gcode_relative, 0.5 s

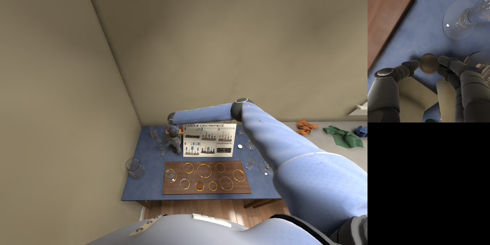R 695 67 32, -1 0 -100, 78 62 0, 44, tips 0 -34 177, 15 32 178, -15 33 179. Base. Camera 138 -4 985, 68 -1 -74, -1 -100 0

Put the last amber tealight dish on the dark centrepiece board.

G91 G1 X-0.7 Y-0.4 Z6.6 A0.0 B0.0 C0.0 S14.2
M100 (thumb) 0.0 17.8 -6.6
M100 (index) 0.0 -14.8 -4.9
M100 (middle) 0.0 -15.6 -4.6
